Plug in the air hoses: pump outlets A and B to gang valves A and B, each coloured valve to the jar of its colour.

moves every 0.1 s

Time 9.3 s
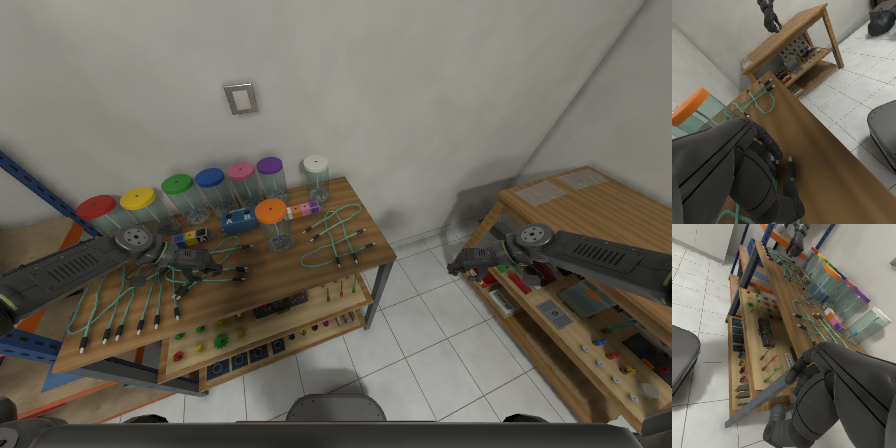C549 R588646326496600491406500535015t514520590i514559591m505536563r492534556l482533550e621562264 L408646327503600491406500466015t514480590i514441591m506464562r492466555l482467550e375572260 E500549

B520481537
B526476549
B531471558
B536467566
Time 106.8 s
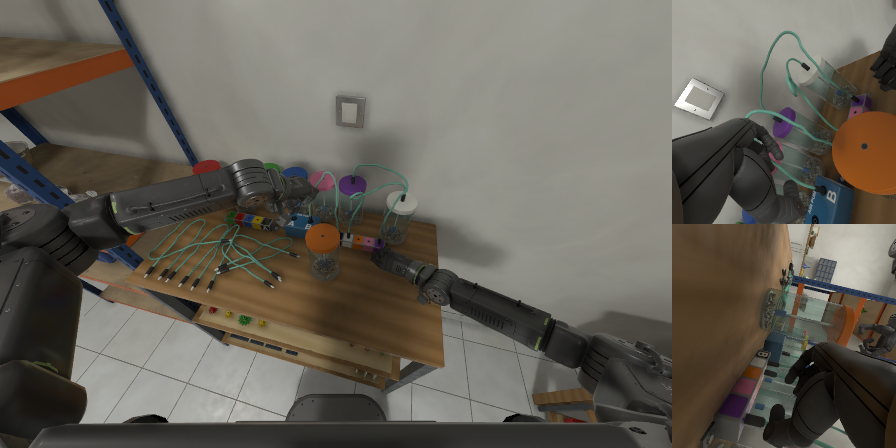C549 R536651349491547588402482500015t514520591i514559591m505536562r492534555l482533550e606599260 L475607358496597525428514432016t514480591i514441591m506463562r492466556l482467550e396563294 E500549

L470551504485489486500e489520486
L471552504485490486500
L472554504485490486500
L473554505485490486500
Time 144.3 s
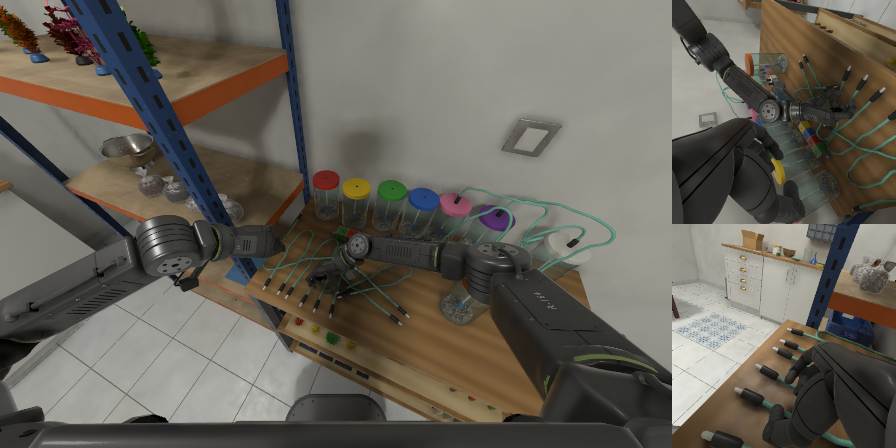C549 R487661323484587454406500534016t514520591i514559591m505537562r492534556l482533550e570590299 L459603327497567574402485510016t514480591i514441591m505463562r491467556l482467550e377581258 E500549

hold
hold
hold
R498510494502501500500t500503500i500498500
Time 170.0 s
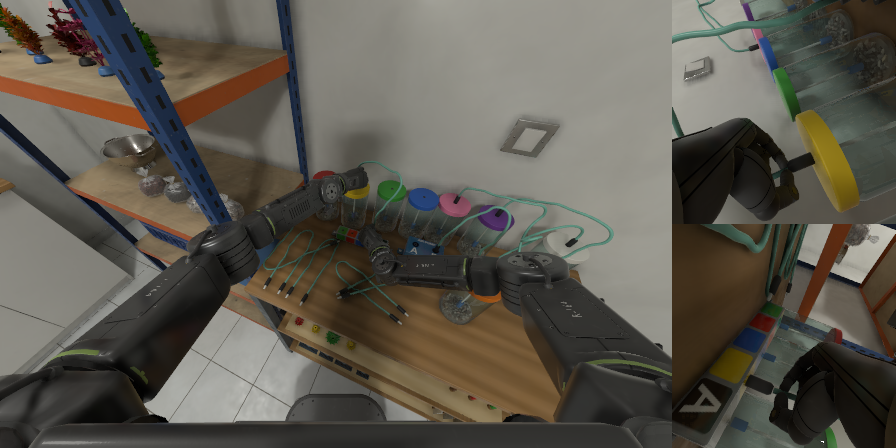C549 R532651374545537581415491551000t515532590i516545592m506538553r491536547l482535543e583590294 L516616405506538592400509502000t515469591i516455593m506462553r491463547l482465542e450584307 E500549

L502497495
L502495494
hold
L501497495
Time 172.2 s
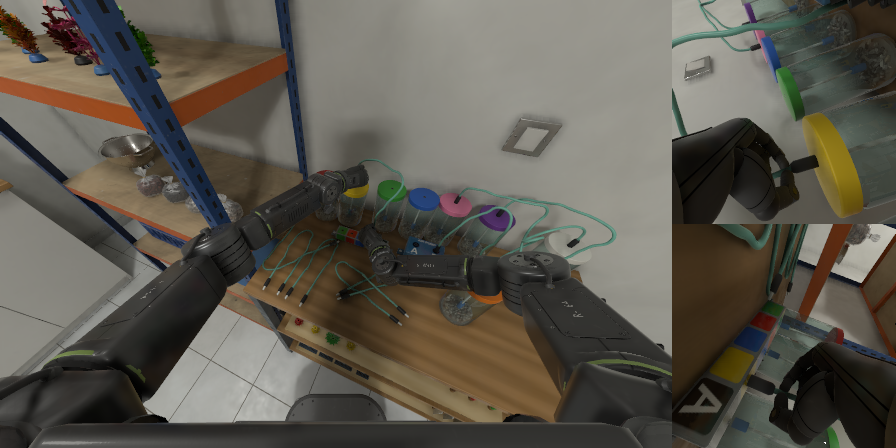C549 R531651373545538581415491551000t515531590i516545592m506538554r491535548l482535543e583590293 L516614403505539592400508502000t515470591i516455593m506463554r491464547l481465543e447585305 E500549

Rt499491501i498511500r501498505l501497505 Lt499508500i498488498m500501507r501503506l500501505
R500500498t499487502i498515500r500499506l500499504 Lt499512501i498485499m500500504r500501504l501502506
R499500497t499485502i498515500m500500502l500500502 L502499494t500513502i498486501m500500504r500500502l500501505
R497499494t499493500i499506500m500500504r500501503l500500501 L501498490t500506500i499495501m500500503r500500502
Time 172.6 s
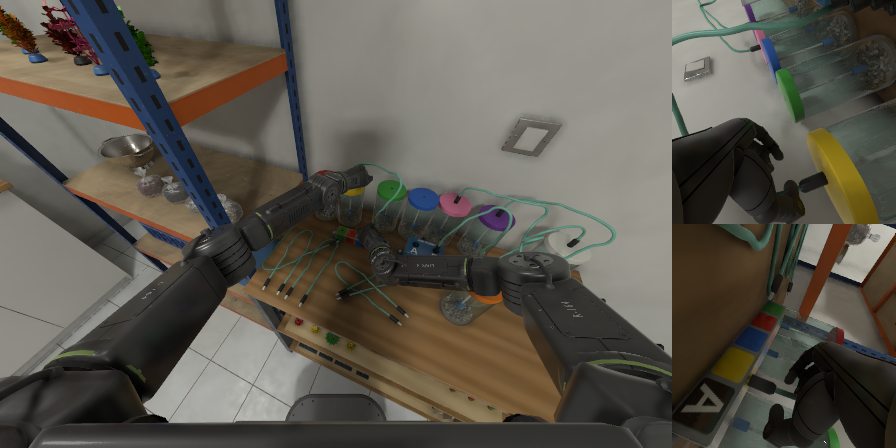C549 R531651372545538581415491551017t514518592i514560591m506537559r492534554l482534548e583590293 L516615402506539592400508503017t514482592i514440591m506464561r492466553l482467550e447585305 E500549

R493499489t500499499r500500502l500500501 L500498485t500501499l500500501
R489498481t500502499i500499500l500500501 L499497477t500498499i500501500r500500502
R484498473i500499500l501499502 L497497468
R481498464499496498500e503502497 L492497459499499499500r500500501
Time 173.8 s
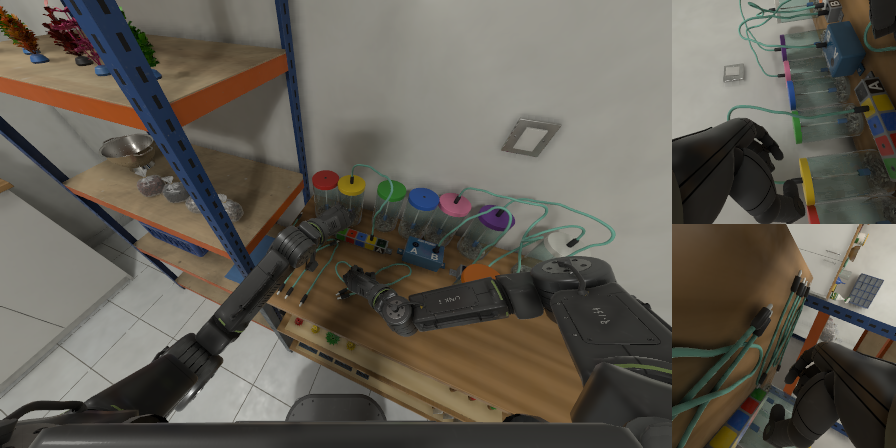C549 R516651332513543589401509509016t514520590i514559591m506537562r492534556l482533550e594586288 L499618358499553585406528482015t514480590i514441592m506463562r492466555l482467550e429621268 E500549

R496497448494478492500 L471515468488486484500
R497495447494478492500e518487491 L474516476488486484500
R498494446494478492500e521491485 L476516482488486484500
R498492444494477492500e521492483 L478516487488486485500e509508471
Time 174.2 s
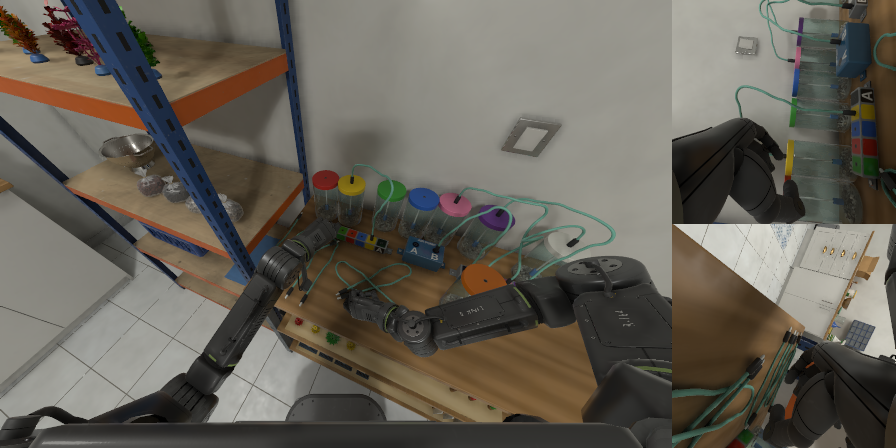C549 R515650316496549587402517486016t514520590i514559591m506537562r492534556l482533550e601582285 L490623351497564577415539464015t514480590i514441592m506463562r492466555l482467550e430626252 E500549

R499491443494478492500e520492483 L480516491488486485500e505505480
R499490448495480493500e516491487 L482516496488485485500e504503487
R499490455495482493500e513492490 L484516499488485485500e502501493
R499492467496485494500e509492494 L486516502488485485500e500500498
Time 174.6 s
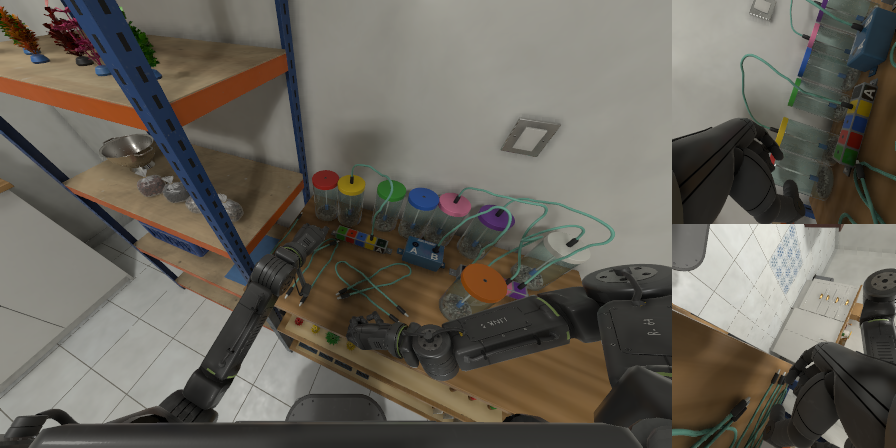C549 R514647297479556580412525460016t514520590i514559591m506537562r492534556l482533550e606579280 L483630349498576565433547442015t514480590i514441592m506463562r492466555l482467550e431628247 E500549

R499494477497488496500e506493497 L488516504488486485500e498499503
R499496487498493498500e503495499 L490516506488486485500e498498507
L492515508488486486500e500498509
L494515509488485486500e505499510
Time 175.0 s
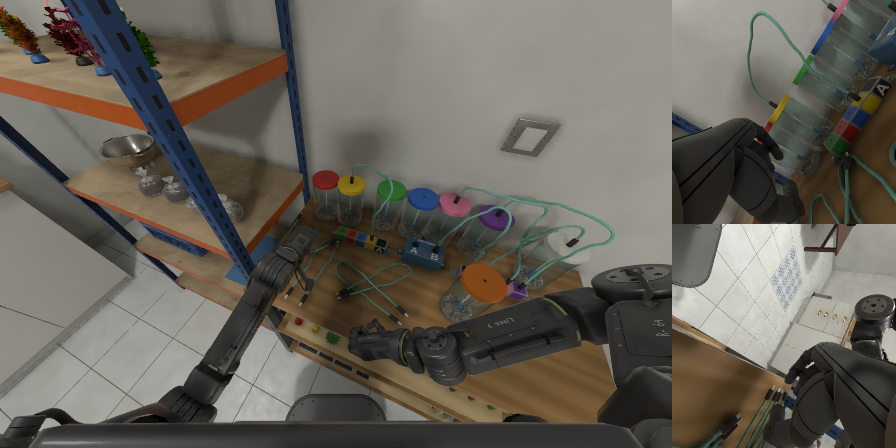C549 R513646292474558577416526453016t514520590i514559591m506537562r492534556l482533550e608578279 L480636351502585553453547426015t514480590i514441592m506463562r492466555l482467550e431628248 E500549

L496515510488485486500e507499511
L498515511488485486500e506498514
L500515512489485486500e503497517
L502514513489485486500e503496519
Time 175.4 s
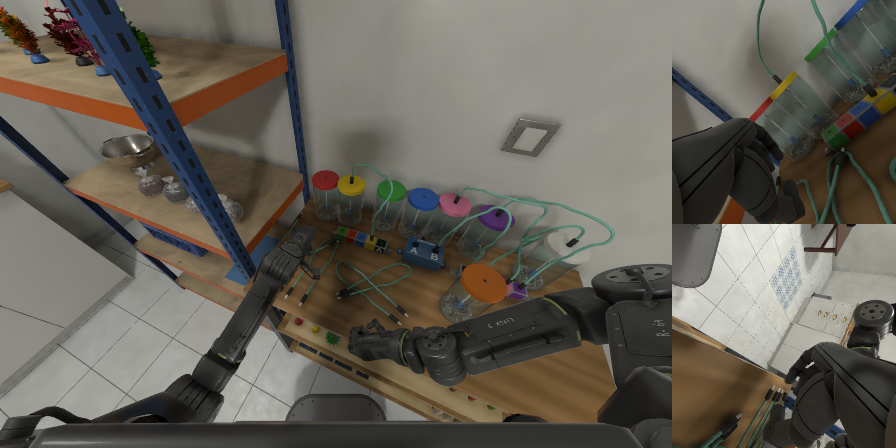C549 R513646292474558577416526452016t514520590i514559591m506537562r492534556l482533550e608578279 L480641354507590542472543414015t514480590i514441592m506463562r492466555l482467550e433627252 E500549

L503515513489484486500e503495521
L505514513489484486500e504494522
L506515513489484486500e505494523
L508514514489484486500e506493523
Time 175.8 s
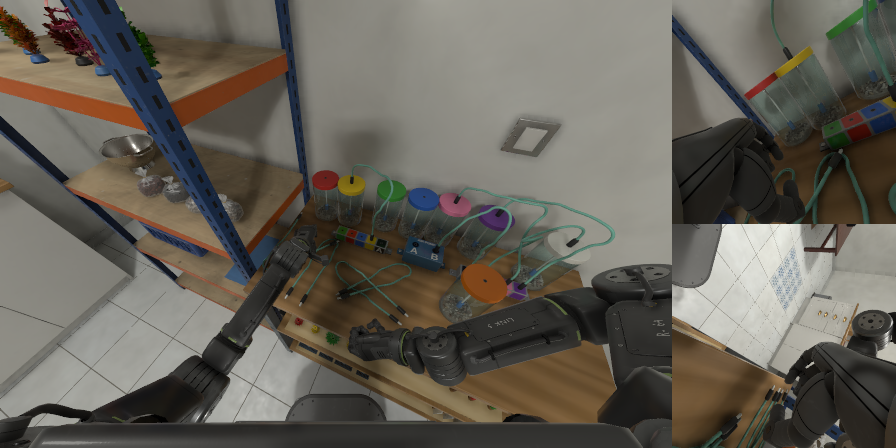C549 R513646292474558577416526452016t514520590i514559591m506537562r492534556l482533550e608577279 L482647359517594531499531405015t514480590i514441592m506463562r492466555l482467550e434625259 E500549

L509515514490484486500e506492524
L509515513490483486500e507491523
L509516512490483486500e507491523
L509517511491483486500e507491522
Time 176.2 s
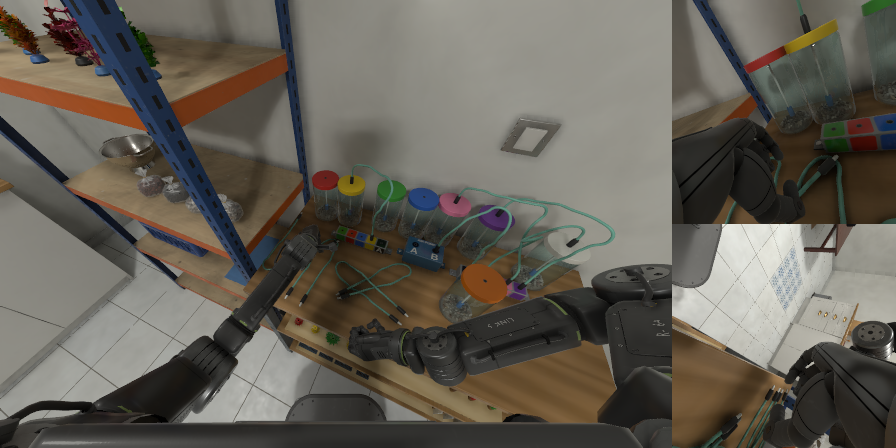C549 R513646292474558577416526453016t514520590i514559591m506537562r492534556l482533550e608577279 L486653364527593523522518404015t514480590i514441592m506463562r492466555l482467550e436622267 E500549

L508517510491483486500e507491520
L505516508493484488500e509493515
L503515506494486489500e512497508
L501513503495489491500
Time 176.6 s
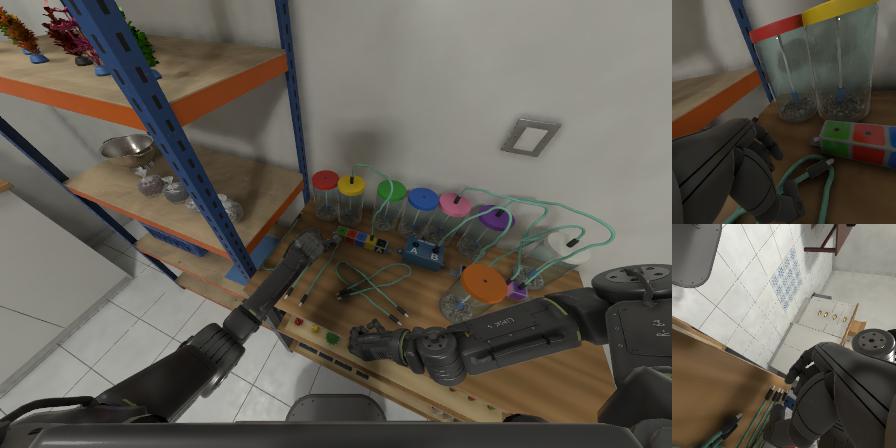C549 R513646292474558577416526452016t514520590i514559591m506537562r492534556l482533550e608577279 L488659367536591521541505409015t514480590i514441592m506463562r492466555l482467550e439620272 E500549

L500510501496492493500
L499506500498495496500
hold
hold
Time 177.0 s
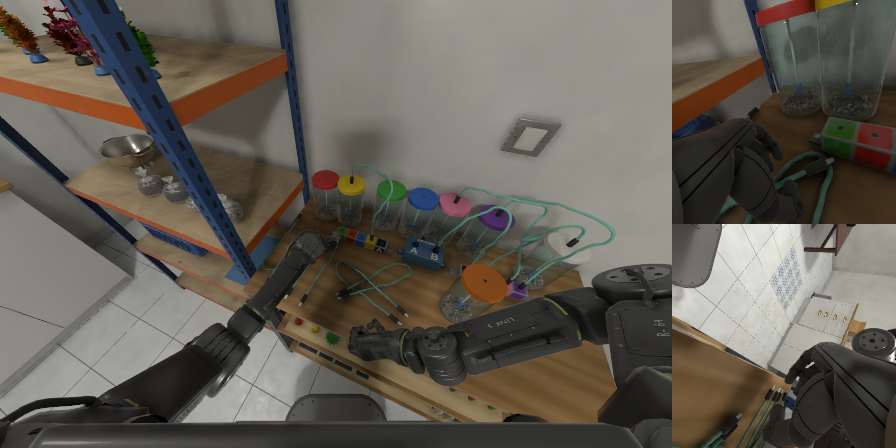C549 R513645292474558577416526452016t514520590i514559591m506537562r492534556l482533550e608577279 L488661367539589521546500411015t514480590i514441592m506463562r492466555l482467550e441620272 E500549

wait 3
R499500499 L500499500
L500499501
hold
R499500499 L499499500
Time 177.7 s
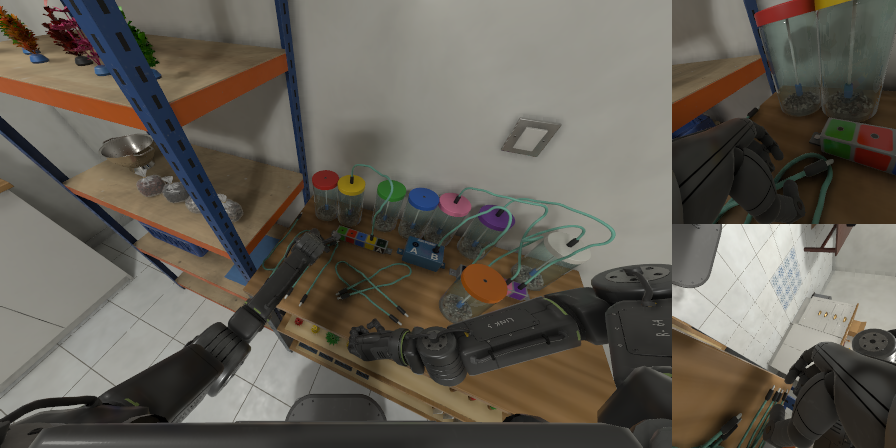C549 R513646292474558577416526452016t514520590i514559591m506537562r492534556l482533550e608578279 L488661368539589521546500411015t514480590i514441592m506463562r492466555l482467550e442620272 E500549

hold
R499500499
hold
L500501500t500498500i500503500
L505510503500501499500t501496500i501505500
L509519505501502498500i501505500
L508523505501502498500t500497500i500505500
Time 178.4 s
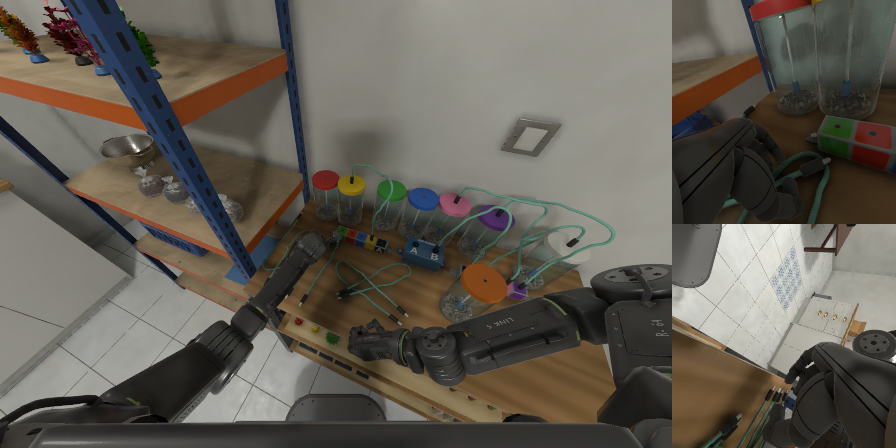C549 R513646292474558577416526452016t514520590i514559591m506537562r492534556l482533550e608578279 L490663368540589521546500411011t514478591i515444592m506463562r492466555l482467550e444620273 E500549

L504520502t500498500i500505500
L501513499t500498500i501505500
Lt500498500i501505500
L499503498t500497500i501505500
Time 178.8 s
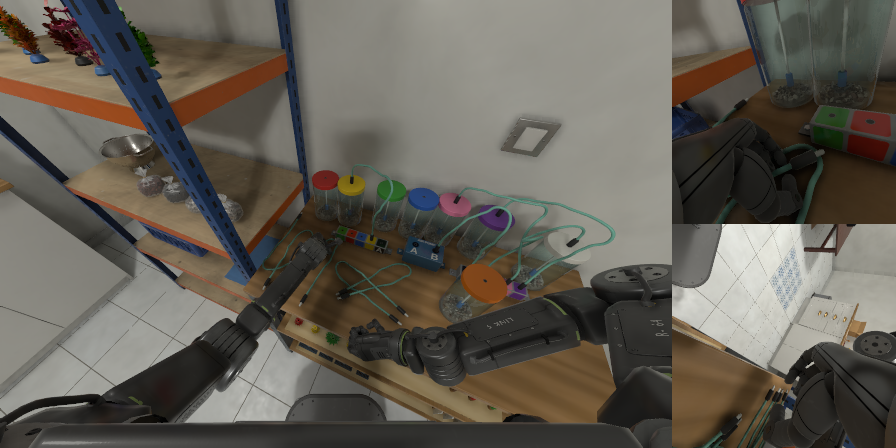C549 R513646292474558577416526452016t514520590i514559591m506537562r492534556l482533550e607578279 L491669370542588521544501410005t515474591i515449592m506463562r492466555l482467550e445619274 E500549

Lt500497500i500502499
Lt500497500i500500499
Lt500496500
Lt500496500
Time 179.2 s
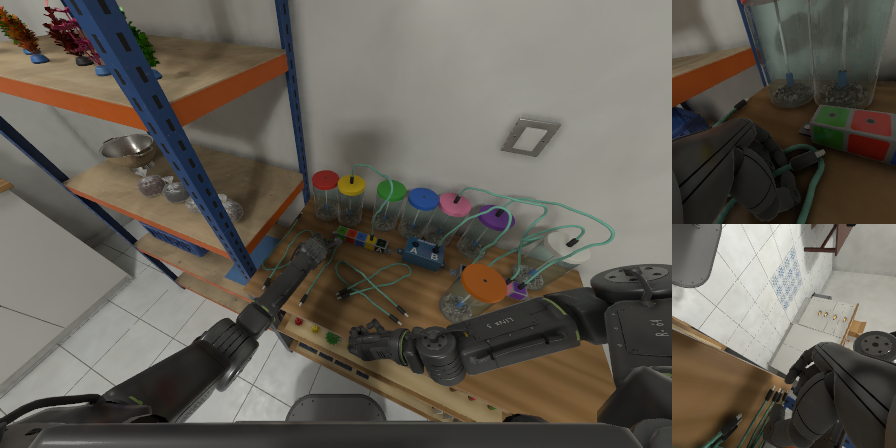C549 R513646292474558577416526452016t514520590i514559591m506537562r492534556l482533550e607578279 L491669370541588521545501410002t515471591i516450592m506463562r492466555l482467550e445619274 E500549

Lt500496500
Lt500496500
hold
Lt500496499
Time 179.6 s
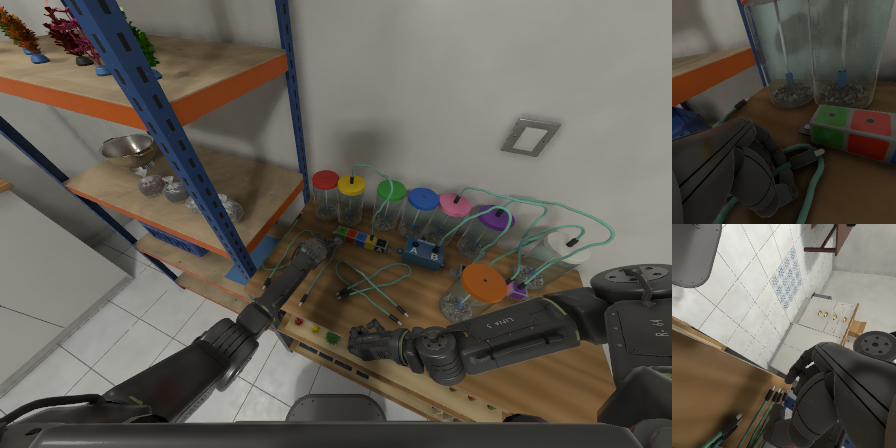C549 R513646292474558577416526452016t514520590i514559591m506537562r492534556l482533550e607578279 L491669370541589521544501410000t515467591i516450592m506463562r492466555l482467550e446619274 E500549

Lt500496499
hold
Lt500496499
Lt501498498i500502499
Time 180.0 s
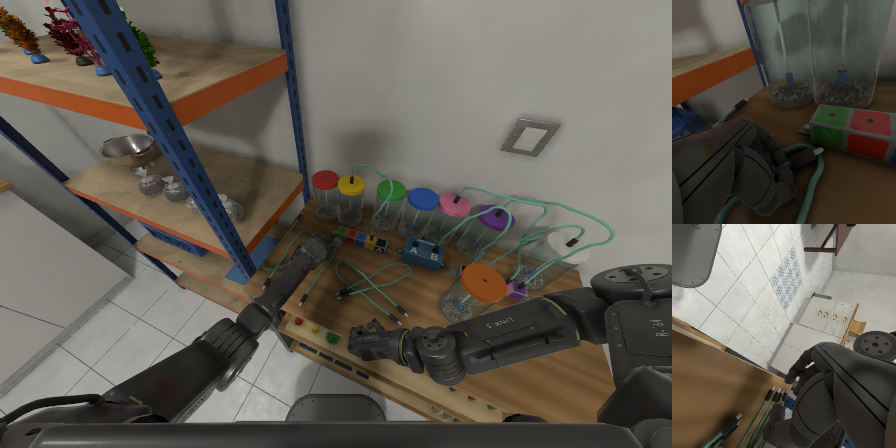C549 R513646293474558577416526452016t514520590i514559591m506537562r492534556l482533550e607578279 L491669370541589521544501410000t514465591i516449592m506463562r492466555l482467550e445619274 E500549

L499494497t502487490i502513492m500500498r500500499l500500498
L497480494500500499500t505478481i505522484m500500497r500500498
L496462492501501498500t506474476i505525479r500500498l501500498e478501497
L494446489502502498500m500500497r500500498l501499498e468497501
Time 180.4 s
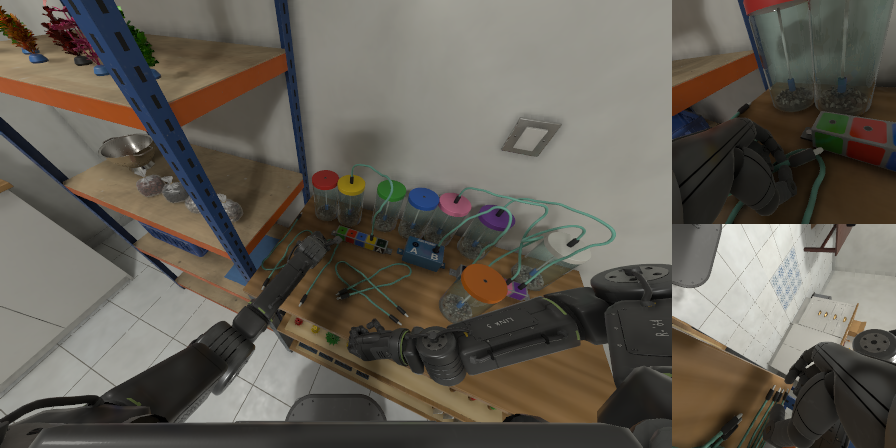C549 R513646292474558577416526452016t514520590i514559591m506537562r492534556l482533550e607578279 L490663368542588521544501410000t515464589i516450590m506463559r492466553l482467548e442620272 E500549

L494438487502502497500t506475477i506524480r500500498e461491507
L493435486503503497500t506475478m500500497r500500498l500500498e464489508
L493435486503504496500r500500498l500500498e469490506
L493435487504505496500m500500497r500500498e475491505
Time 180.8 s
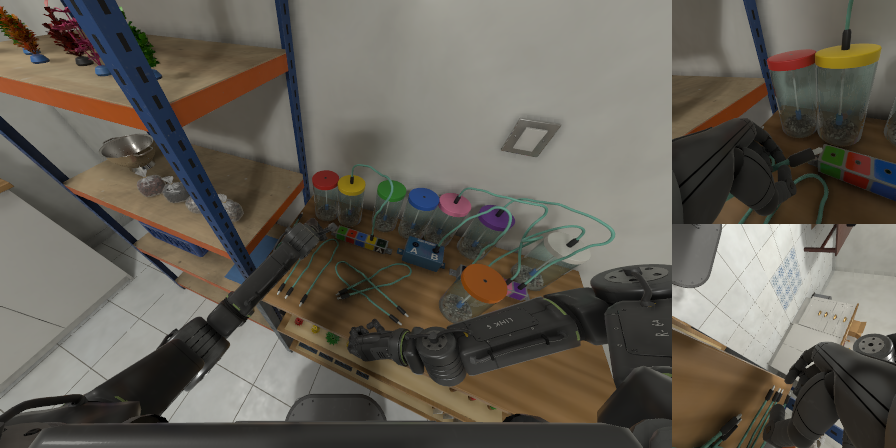C549 R513646292474558577416526452016t514520590i514559591m506537562r492534556l482533550e608578279 L489642364546586523542502409000t515464589i515450590m506463556r492466551l482467546e431618274 E500549

L493434487505505495500r500500498l500500498e478492505
L492434486505506494500m500500498r500500498
L492434486506506493500m500499498r500499498l500499498
L492434486507507493500
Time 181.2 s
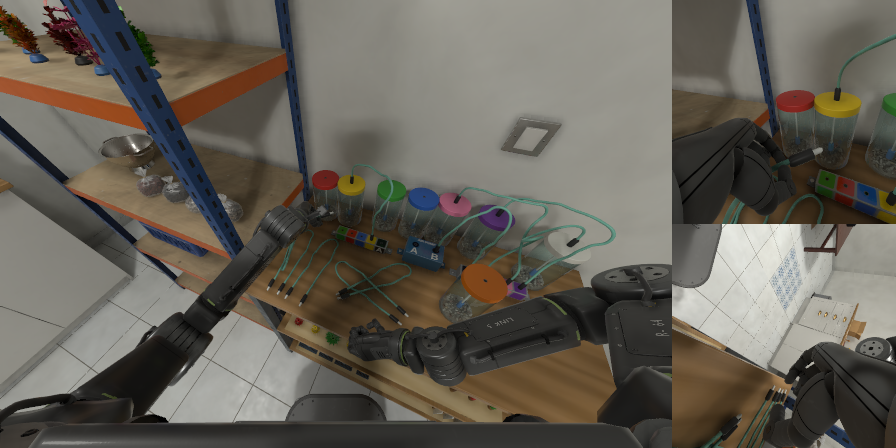C549 R513646292474558577416526452016t514520590i514559591m506537562r492534556l482533550e608578279 L487622361552582525537505407000t515464589i515450590m506463554r492466549l482467544e423615276 E500549

R496496503499499501500 L493434485508508492500
R491491510498497502500 L493435483509510492500r499499499l500499499e480487505
R483482518497495504500 L495436481510512491500e479487504
R475474526496494505500 L496437479511513490500e480487504
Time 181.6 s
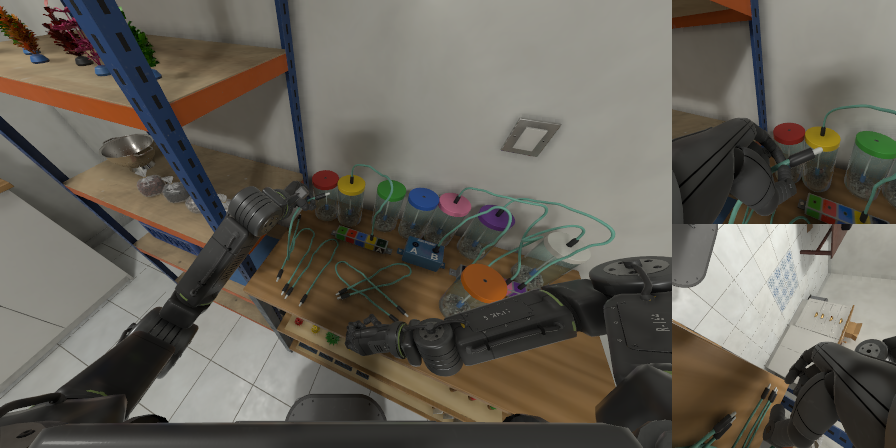C549 R510643295471559575417523450016t514520590i514559591m506537562r492534556l482533550e606575282 L485597355563573527527512404000t515464589i515450590m506462553r491464547l482465542e417611278 E500549

R470467531495494506500 L498439476510514489500e482488504
R468462532496495505500 L500440474510515489500
R467459531 L503440473509516490500e481480510
R467457527 L506439473507516491500e479472515
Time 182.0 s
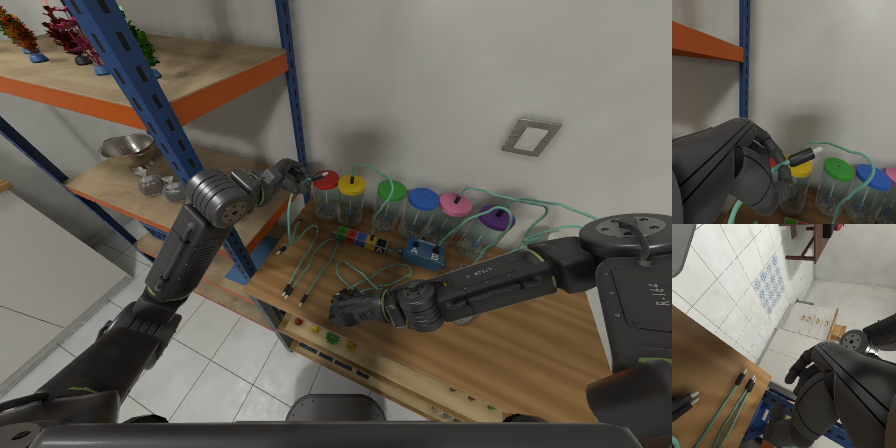C549 R500631306463561570419516444016t514520590i514559591m506537562r492534556l482533550e599564293 L485576347575562523513521403000t515464589i515450590m506462553r491464547l482465542e411606279 E500549

R467456524501501499500 L506439474503516493500e478459523
R468454522503503497500 L505437478499515496500e474446528
R469455519504504496500 L504436484494514498500e474433531
R472459516504506495500 L501434491490513500500e475423529
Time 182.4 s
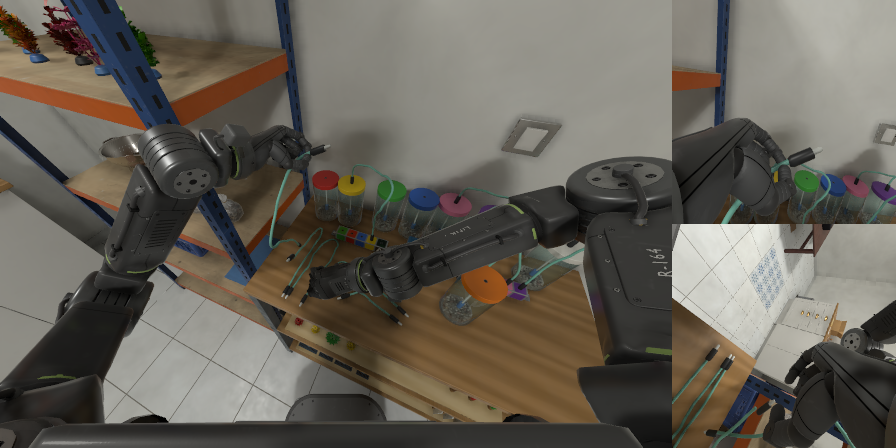C549 R489616315466560572418519446016t514520590i514559591m506537562r492534556l482533550e587548302 L488555339582557509497521402000t515464589i515450590m506462553r491464547l482465542e403590288 E500549

R477467513504506495500 L498438495488511500500e482423523
R481477512504505496500 L497446496487509501500e486431515
R487485510503503497500 L498460495488507501500e492447509
L500475493490505501500e495464504
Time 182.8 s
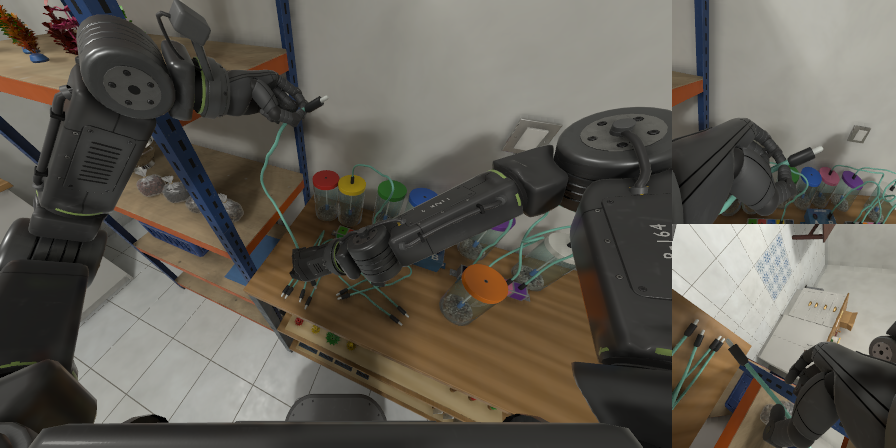C549 R482607320474559577416526452016t514520590i514559591m506537562r492534556l482533550e577537305 L487537337581558491485506401000t515464589i515450590m506462553r491464547l482465542e398566294 E500549

L501487493493503501500e498481502
Le500492501
hold
L501499498
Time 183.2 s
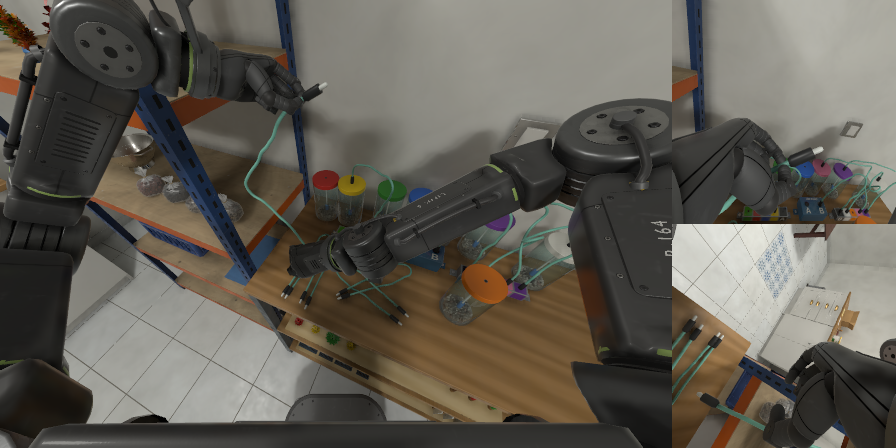C549 R481606320475559577416526452016t514520590i514559591m506537562r492534556l482533550e575536305 L487534335580558486482500402000t515464589i515450590m506462553r491464547l482465542e397561295 E500549

hold
hold
hold
hold
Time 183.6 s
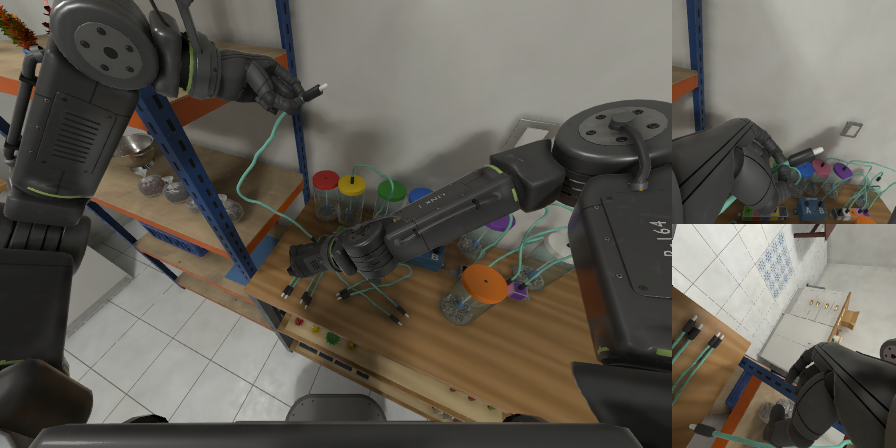C549 R482606320474559577416526452016t514520590i514559591m506537562r492534556l482533550e576536305 L487534335580558486482500402000t515464589i515450590m506462553r491464547l482465542e397561295 E500549

R502500499 L502500499
hold
L502500498
L502499498
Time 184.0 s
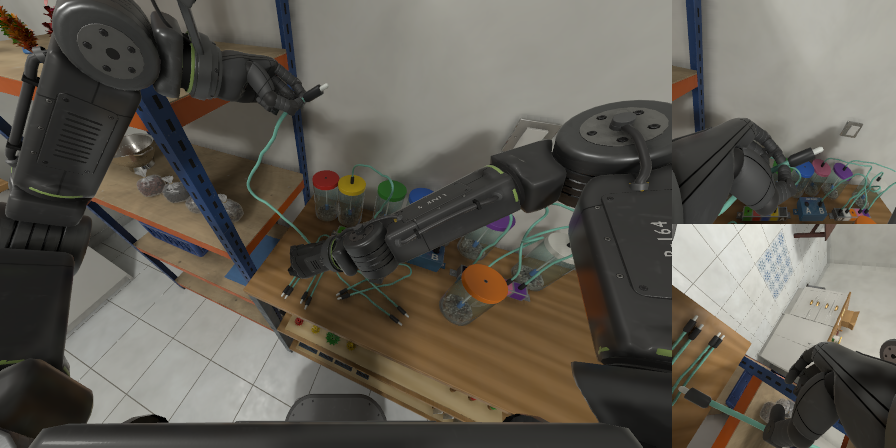C549 R482606320474558577416526452016t514520590i514559591m506537562r492534556l482533550e576537305 L487534335580558486482500402000t515464589i515450590m506462553r491464547l482465542e397561295 E500549

R501499498
hold
hold
hold
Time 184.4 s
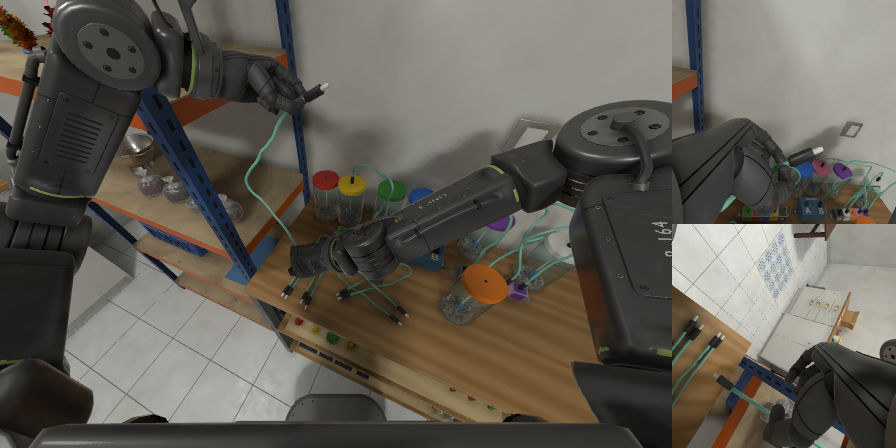C549 R482606320474558577416526452016t514520590i514559591m506537562r492534556l482533550e576537305 L488534335580558486482500402000t515464589i515450590m506462553r491464547l482465542e398561295 E500549

hold
hold
hold
hold
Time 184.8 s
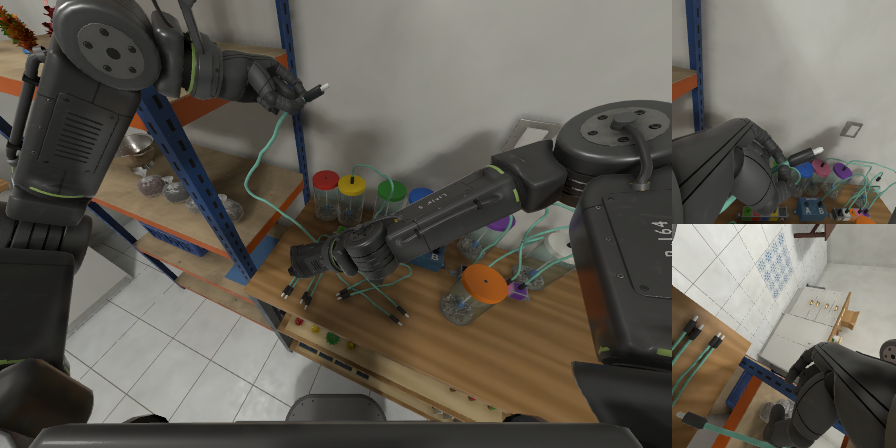C549 R482606320474559577416526452016t514520590i514559591m506537562r492534556l482533550e576536305 L488534335580558486482500402000t515464589i515450590m506462553r491464547l482465542e398561295 E500549

hold
hold
hold
hold
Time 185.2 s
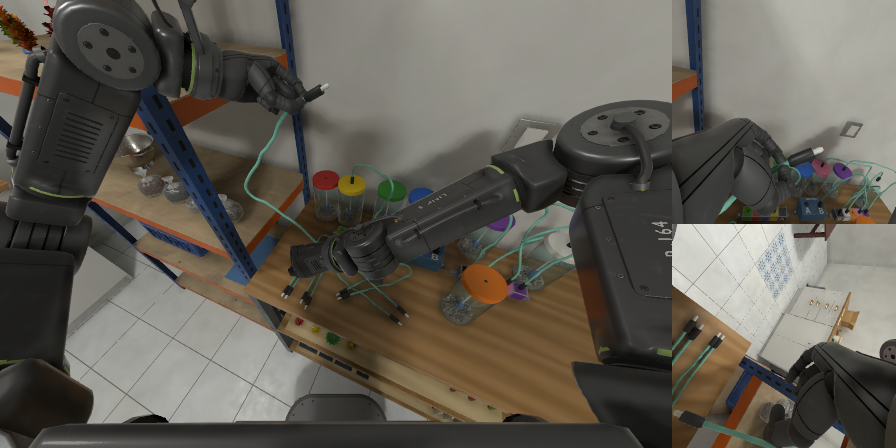C549 R482606320474559577416526452016t514520590i514559591m506537562r492534556l482533550e576536305 L488534335580558486482500402000t515464589i515450590m506462553r491464547l482465542e398561295 E500549

hold
hold
hold
hold
